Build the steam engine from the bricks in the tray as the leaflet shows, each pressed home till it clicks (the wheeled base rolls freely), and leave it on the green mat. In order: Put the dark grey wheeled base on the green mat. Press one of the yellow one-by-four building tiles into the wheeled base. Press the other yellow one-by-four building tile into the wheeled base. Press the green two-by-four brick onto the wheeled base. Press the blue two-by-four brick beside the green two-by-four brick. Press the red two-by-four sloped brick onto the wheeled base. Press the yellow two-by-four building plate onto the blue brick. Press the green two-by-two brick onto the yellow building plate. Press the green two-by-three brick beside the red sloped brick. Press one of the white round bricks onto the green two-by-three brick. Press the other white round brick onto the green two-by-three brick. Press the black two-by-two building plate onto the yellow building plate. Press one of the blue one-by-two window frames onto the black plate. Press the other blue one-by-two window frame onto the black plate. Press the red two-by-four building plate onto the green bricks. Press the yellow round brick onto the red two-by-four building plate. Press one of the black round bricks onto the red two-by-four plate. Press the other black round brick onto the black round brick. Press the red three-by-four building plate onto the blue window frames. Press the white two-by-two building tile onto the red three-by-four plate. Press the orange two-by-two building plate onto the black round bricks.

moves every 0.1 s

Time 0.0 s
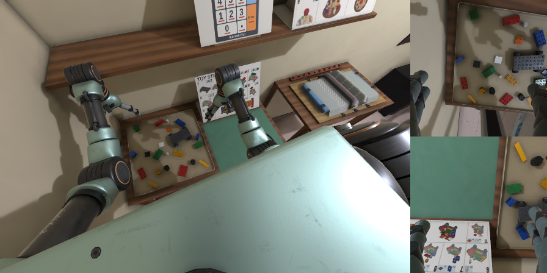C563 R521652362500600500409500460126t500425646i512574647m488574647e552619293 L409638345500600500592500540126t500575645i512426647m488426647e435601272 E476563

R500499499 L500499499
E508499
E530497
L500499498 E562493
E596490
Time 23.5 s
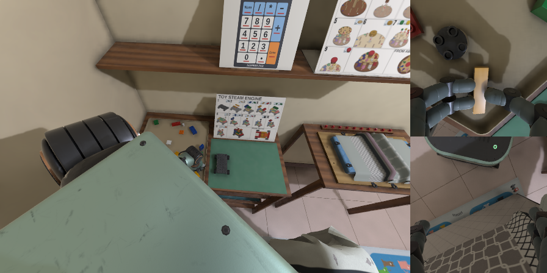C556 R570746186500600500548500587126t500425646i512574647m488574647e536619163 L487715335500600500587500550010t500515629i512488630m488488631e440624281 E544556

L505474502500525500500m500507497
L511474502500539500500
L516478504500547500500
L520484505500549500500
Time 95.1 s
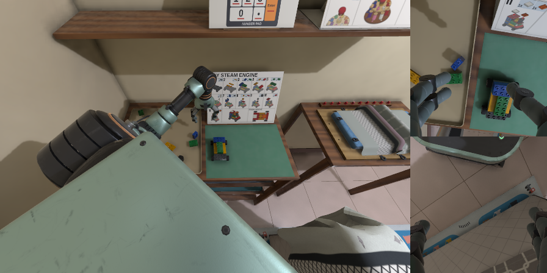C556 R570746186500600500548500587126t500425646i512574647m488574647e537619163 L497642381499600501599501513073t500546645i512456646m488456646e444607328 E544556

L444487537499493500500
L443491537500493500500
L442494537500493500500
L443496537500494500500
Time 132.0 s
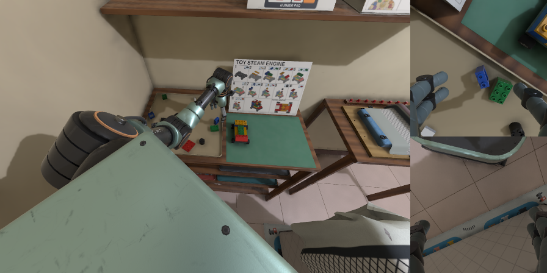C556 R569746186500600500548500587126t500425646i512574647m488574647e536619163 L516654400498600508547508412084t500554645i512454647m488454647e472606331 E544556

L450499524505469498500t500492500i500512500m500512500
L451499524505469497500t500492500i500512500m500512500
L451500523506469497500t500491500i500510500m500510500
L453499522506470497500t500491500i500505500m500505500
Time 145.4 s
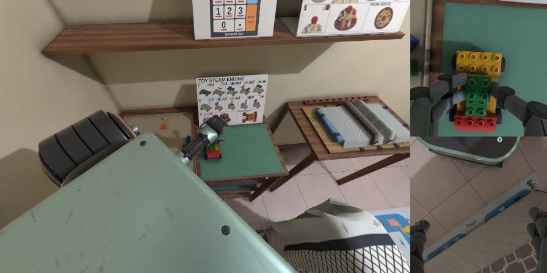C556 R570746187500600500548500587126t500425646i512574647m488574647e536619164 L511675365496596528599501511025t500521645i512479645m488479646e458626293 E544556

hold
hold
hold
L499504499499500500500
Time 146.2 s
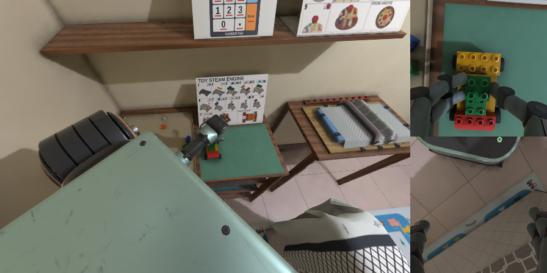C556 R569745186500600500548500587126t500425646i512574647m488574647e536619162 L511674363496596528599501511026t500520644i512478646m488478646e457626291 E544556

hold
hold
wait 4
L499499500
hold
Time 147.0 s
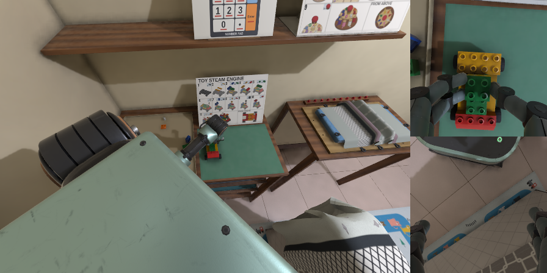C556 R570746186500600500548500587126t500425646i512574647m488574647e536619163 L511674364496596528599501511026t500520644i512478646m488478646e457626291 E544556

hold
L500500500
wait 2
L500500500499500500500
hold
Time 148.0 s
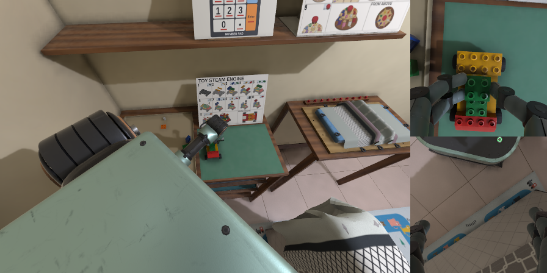C556 R570746186500600500548500587126t500425646i512574647m488574647e536619163 L511675364496596527599501511026t500520644i512478646m488478646e458626292 E544556

L500504500
L500506500
L500507500
L500508499
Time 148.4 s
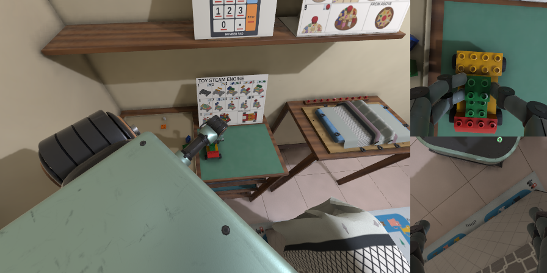C556 R570746186500600500548500587126t500425646i512574647m488574647e536619163 L511676364496596527599501511026t500520644i512478646m488478646e458626292 E544556

L500507499
L500508499
hold
hold
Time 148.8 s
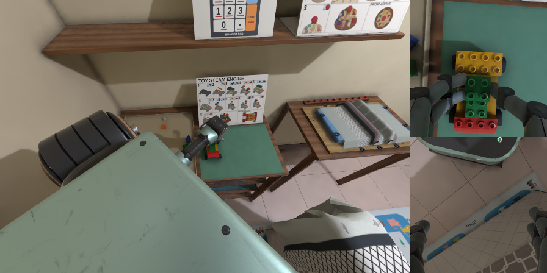C556 R570746187500600500548500587126t500425646i512574647m488574647e536619164 L511676365496596528599501511025t500520644i512478646m488478646e458626292 E544556

hold
L499503500t500481492i500516495m500516495
L499499500500500500500t500493498i500506499m500506499
Lt500501500i500499500m500499500
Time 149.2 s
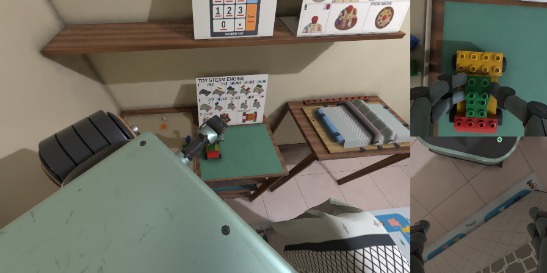C556 R570746186500600500548500587126t500425646i512574647m488574647e536619163 L511676364496596528599501511026t500521644i512478646m488478646e457626292 E544556

L500499500t500502500i500498500m500498500
Lt500503500i500497500m500497500
L500496499t500503500i500496500m500496500
L499487500500501500500t500505500i500496500m500496500
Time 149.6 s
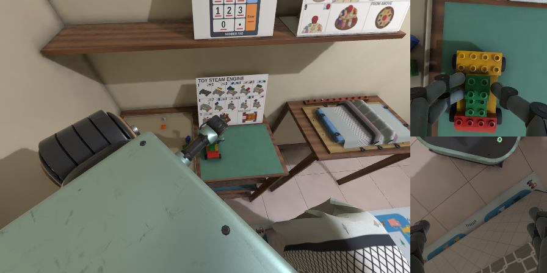C556 R570745186500600500548500587126t500425646i512574647m488574647e536619163 L511675364496596528599501511035t500525645i512474646m488473646e457626291 E544556

L498477500500505501500t500505500
L493476500498519505500
L487481499496534509500
L482489500495543511500
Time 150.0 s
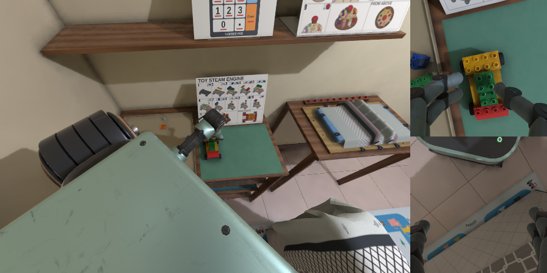C556 R569746186500600500548500587126t500425646i512574647m488574647e536619163 L508667364496596526599508485041t500529645i512472646m488471646e453625295 E544556

L482494500495545511500t500501501
L482496500496547511500
L484497499496546511500
R500500500 L484498499496547510500
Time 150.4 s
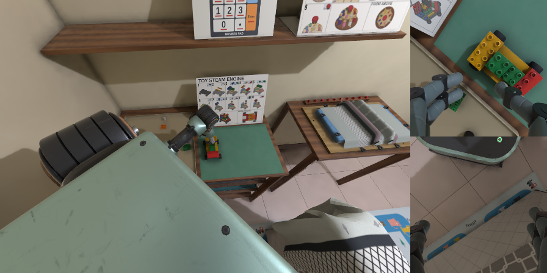C556 R570745186500600500548500587126t500425646i512574647m488574647e536619163 L501665364497597523567519428042t500530646i512471646m488471646e444622299 E544556

L485498500495546510500
L486498500495546509500
L487499500496546508500
L486500500496547508500
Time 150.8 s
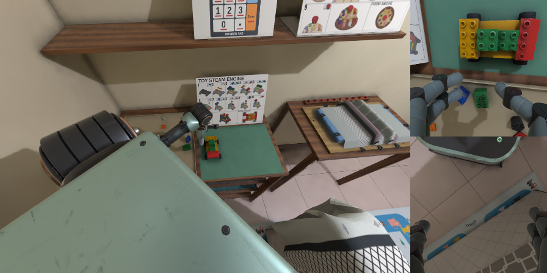C556 R570746186500600500548500587126t500425646i512574647m488574647e536619163 L495665364498598518498518402042t500530646i512471646m488471646e436618303 E544556

L486500500496547508500
L487499499496547507500
L487499499496546506500
L487500500496547506500
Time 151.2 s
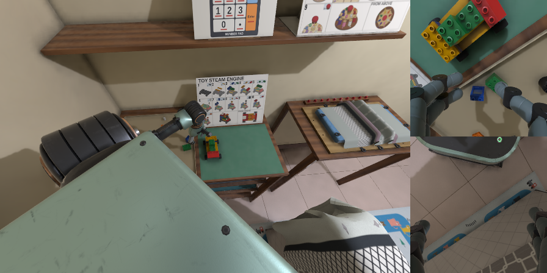C556 R570746186500600500548500587126t500425646i512574647m488574647e536619163 L489665364498599514436509424042t500530646i512471646m488471646e428614307 E544556

L487500500496547506500
L487500499496548505500
L486500499496548505500
L486501500497547504500
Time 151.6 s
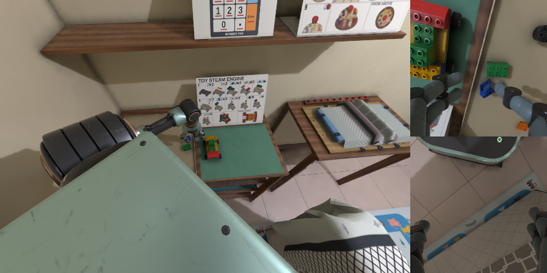C556 R570746186500600500548500587126t500425646i512574647m488574647e536619163 L484665364498600509402500480042t500530646i512471646m488471646e422608311 E544556

L486502500497548503500
L486502500496548503500
L485503499496547503500
L485505499497548502500
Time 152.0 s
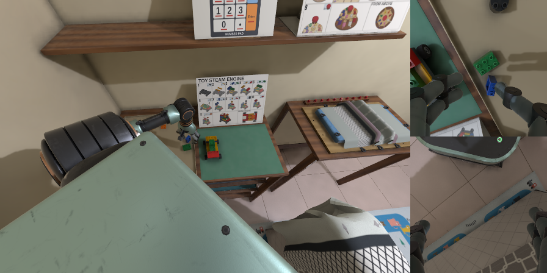C556 R570746186500600500548500587126t500425646i512574647m488574647e536619163 L478667363499600505411497546042t500530646i512471646m488471646e415602314 E544556

L485507499497548502500
L486509500497545501500
L488511500497541500500
L492511500498533500500
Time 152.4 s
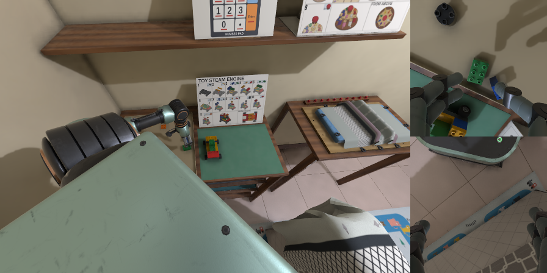C556 R570746186500600500548500587126t500425646i512574647m488574647e536619163 L473671364500600501454499589042t500530646i512471646m488471646e411597315 E544556

L496511499499525500500
L499507499500514500500
L500502499500505500500
L500499499
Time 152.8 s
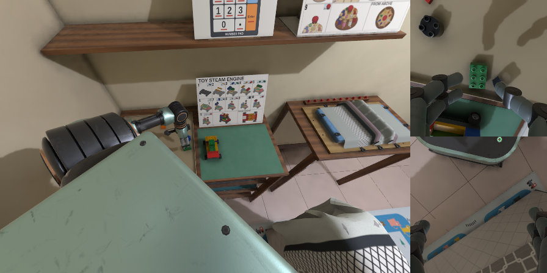C556 R570746186500600500548500587126t500425646i512574647m488574647e536619163 L472673363500600500470500595042t500530646i512471646m488471646e412599314 E544556

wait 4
L501499499
hold
hold
hold
L500507499
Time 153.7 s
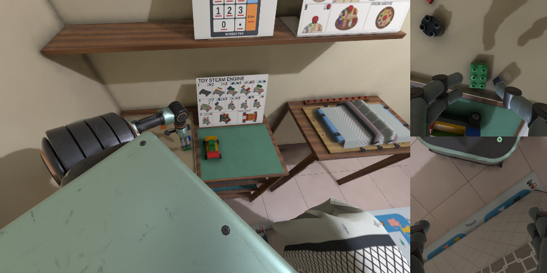C556 R570746186500600500548500587126t500425646i512574647m488574647e536619163 L472673363500600500470500595042t500530646i512471646m488471646e412599314 E544556

L500516499500501500500
L500525499
L500527500500502500500
L500524499
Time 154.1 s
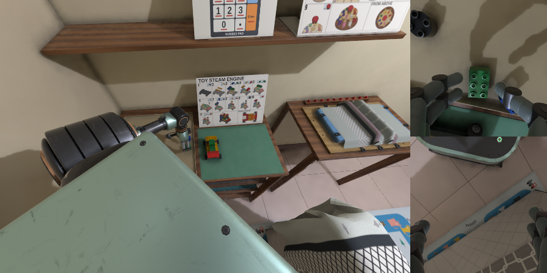C556 R570746186500600500548500587126t500425646i512574647m488574647e536619163 L472682363500600500471501596042t500530646i512471646m488471646e417606310 E544556

L500517499
L500508499
hold
hold
Lt500495500i500503501m500503501
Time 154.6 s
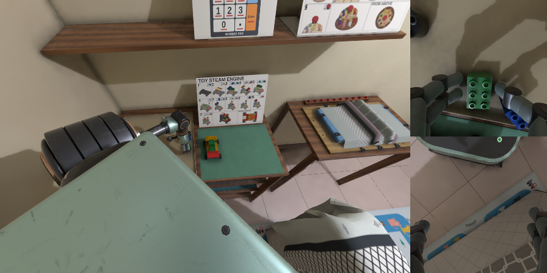C556 R570746186500600500548500587126t500425646i512574647m488574647e536619163 L472687363500600500472500596042t500530646i512471646m488471646e419608308 E544556

Lt500488500i500511501m500511501
Lt500488500i500511500m500512500
Lt500496499i500503499m500503499
Lt500487494i500509496m500509496
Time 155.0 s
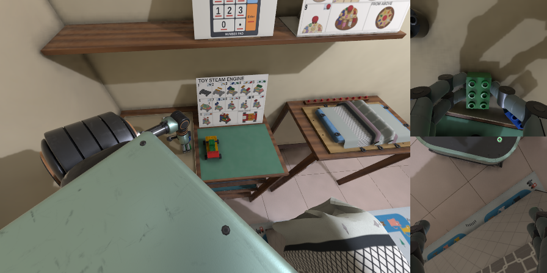C556 R570746186500600500548500587126t500425646i512574647m488574647e536619163 L472687363500600500472500596029t500523646i512477647m488478647e419608308 E544556

L500500500t500477489i500517493m500517493
L500498500t500473487i500521492m500521492
L500488500
L500474499i500522492m500522492
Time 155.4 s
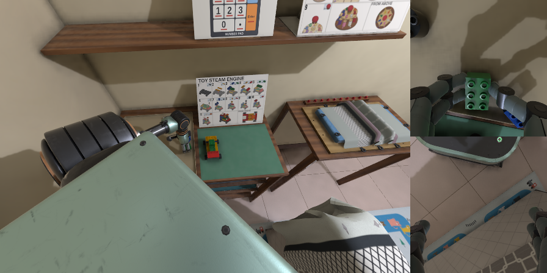C556 R570746186500600500548500587126t500425646i512574647m488574647e536619163 L472686363500600500472500596026t500520644i512478646m488478646e418607308 E544556

L501457499500498500500
L504449498500494500500
L519457494500482500500
L535473489500468500500
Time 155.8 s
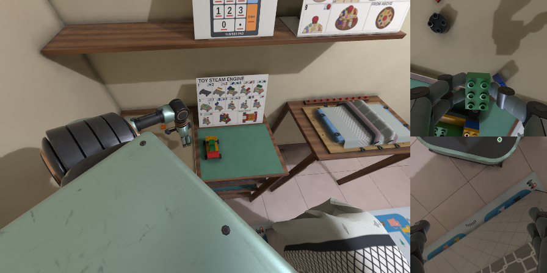C556 R570746186501600500548500587126t500425646i512574647m488574647e537619163 L475668362500600501461499592026t500520644i512478646m488478646e412598315 E544556

L543489487500458500500
L544495488500452500500
L544498488500450500500
L542499488500452500500
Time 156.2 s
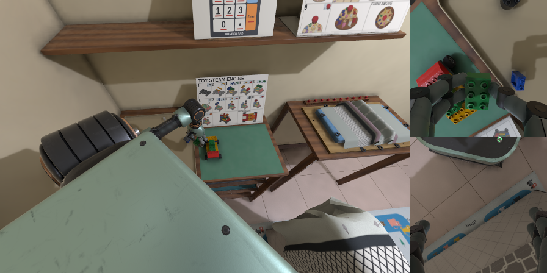C556 R570746186500600500548500587126t500425646i512574647m488574647e536619163 L492665358500600500414500551026t500520644i512478646m488478646e430614308 E544556

L541500487500456500500
L538500488500461500500
L532500490500471500500
L525501492500481500500
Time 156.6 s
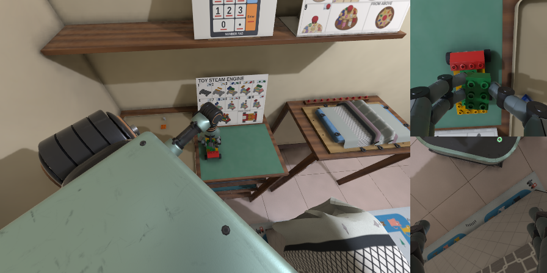C556 R569746186500600500548500587126t500425646i512574647m488574647e536619163 L508665353500600500400500498026t500520644i512478646m488478646e451623300 E544556

L514501495500490500500
hold
hold
hold
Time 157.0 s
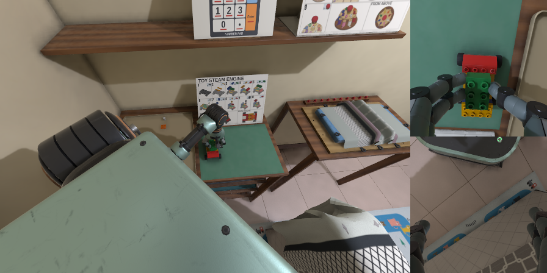C556 R570746186500600500548500587126t500425646i512574647m488574647e536619163 L512666352500600500401500489026t500520644i512478646m488478646e456624299 E544556

hold
L498508499500501498500
L498516498501501497500
L497519498500501497500
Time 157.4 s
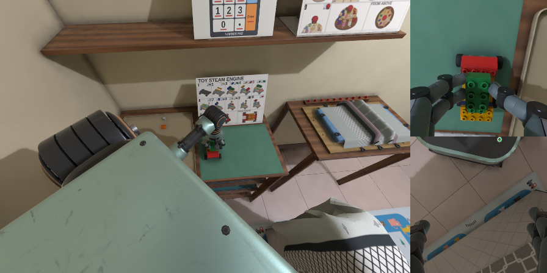C556 R569746186500600500548500587126t500425646i512574647m488574647e536619163 L511669352502600500400502490026t500520644i512478646m488478646e454624298 E544556

L499514499
L499508500
hold
L500500500501500500500
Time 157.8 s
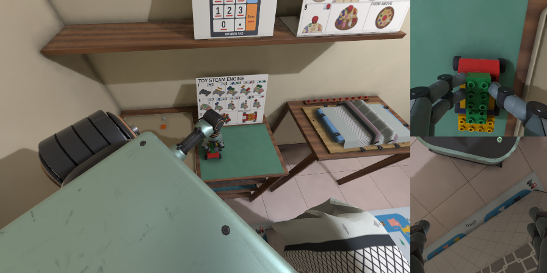C556 R570746186500600500548500587126t500425646i512574647m488574647e536619163 L511673352503600500400503491026t500520644i512478646m488478646e453624297 E544556

hold
hold
hold
L500500500
L500501500
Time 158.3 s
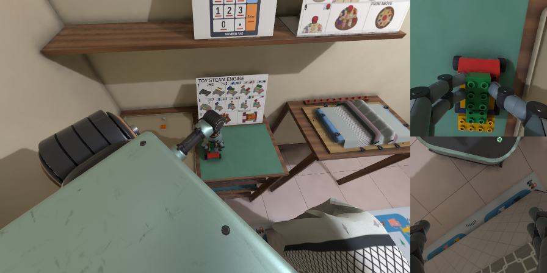C556 R570746186500600500548500587126t500425646i512574647m488574647e536619163 L511673352503600501400503491026t500520644i512478646m488478646e453624296 E544556

L500503500
L499503500
L499504500
L499504499499500500500
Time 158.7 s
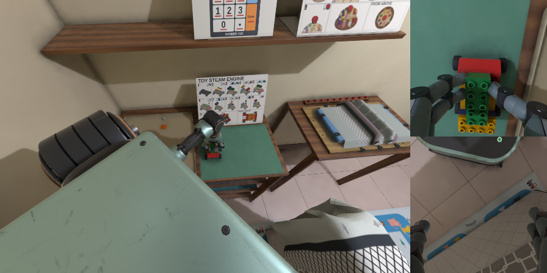C556 R570746186500600500548500587126t500425646i512574647m488574647e536619163 L511674353503600501400503491025t500520644i512478646m488478646e453624297 E544556

L499506499t500476489
L499507500
L499509500
L499510499
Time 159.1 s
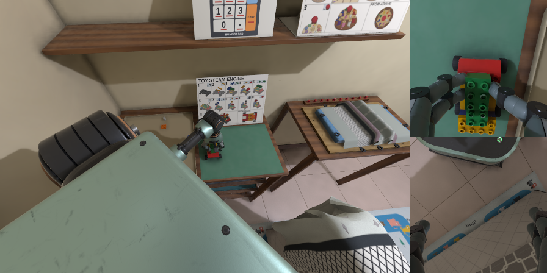C556 R570746187500600500548500587126t500425646i512574647m488574647e537619164 L512675353504600501400504491025t500520644i512478646m488478646e454624298 E544556

L499511499
L499513499
L499514499
L498514499499500500500
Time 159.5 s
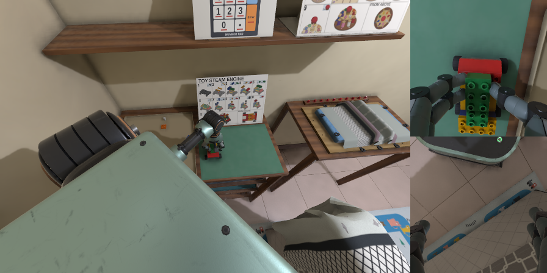C556 R570746187500600500548500587126t500425646i512574647m488574647e537619164 L512675354504600501400504491025t500521644i512478646m488479646e454624298 E544556

hold
hold
L499506499499500500500
L500499499500500500500
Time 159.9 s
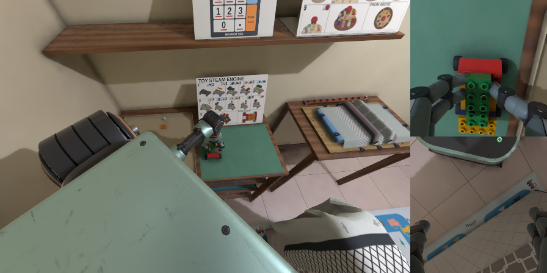C556 R570746187500600500548500587126t500425646i512574647m488574647e537619164 L512675353505600501400505491025t500521644i512478646m488479646e453624298 E544556

L500497500
L500496500
Lt500474489i500520493m500521493
L499497499
